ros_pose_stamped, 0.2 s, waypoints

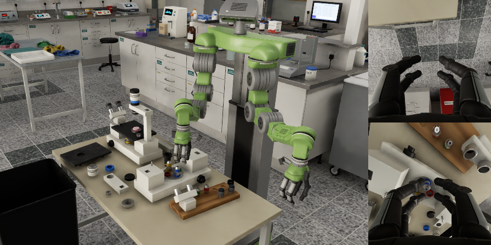R 459 94 168, 0 0 -100, 84 55 0, 18, tips 19 -17 147, 18 17 147, -18 17 147, -18 -17 147. L 313 605 177, 0 0 -100, -99 10 0, 35, tips 18 25 147, 18 -25 147, -18 -25 147, -18 25 147. Base. Camera 1370 1241 976, -57 -72 -39, -79 62 2
right_pose: {position: {x: 0.4595, y: 0.0940, z: 0.1681}, orientation: {x: 0.476, y: 0.880, z: 0.000, w: 0.001}}
right_gripper: {position: 0.0178}
right_thumb: {thumb_x: 0.0187, thumb_y: -0.0167, thumb_z: 0.1467}
right_index: {index_x: 0.0184, index_y: 0.0171, index_z: 0.1469}
right_middle: {middle_x: -0.0184, middle_y: 0.0171, middle_z: 0.1470}
right_ring: {ring_x: -0.0184, ring_y: -0.0168, ring_z: 0.1467}
left_pose: {position: {x: 0.3127, y: 0.6055, z: 0.1767}, orientation: {x: -0.670, y: 0.743, z: -0.001, w: 0.001}}
left_gripper: {position: 0.0348}
left_thumb: {thumb_x: 0.0184, thumb_y: 0.0254, thumb_z: 0.1466}
left_index: {index_x: 0.0184, index_y: -0.0254, index_z: 0.1466}
left_middle: {middle_x: -0.0184, middle_y: -0.0253, middle_z: 0.1466}
left_ring: {ring_x: -0.0184, ring_y: 0.0253, ring_z: 0.1466}
base: {forward: 0.0000, left: 0.0000, turn_left: 0.000}

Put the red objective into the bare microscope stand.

right_pose: {position: {x: 0.4533, y: 0.1081, z: 0.1729}, orientation: {x: 0.290, y: 0.957, z: 0.000, w: 0.000}}
right_gripper: {position: 0.0176}
right_thumb: {thumb_x: 0.0187, thumb_y: -0.0166, thumb_z: 0.1467}
right_index: {index_x: 0.0184, index_y: 0.0174, index_z: 0.1469}
right_middle: {middle_x: -0.0184, middle_y: 0.0172, middle_z: 0.1470}
right_ring: {ring_x: -0.0184, ring_y: -0.0171, ring_z: 0.1467}
left_pose: {position: {x: 0.3126, y: 0.6052, z: 0.1769}, orientation: {x: -0.670, y: 0.743, z: -0.001, w: 0.001}}
left_thumb: {thumb_x: 0.0184, thumb_y: 0.0252, thumb_z: 0.1461}
left_index: {index_x: 0.0184, index_y: -0.0255, index_z: 0.1464}
left_middle: {middle_x: -0.0184, middle_y: -0.0253, middle_z: 0.1463}
left_ring: {ring_x: -0.0184, ring_y: 0.0253, ring_z: 0.1463}
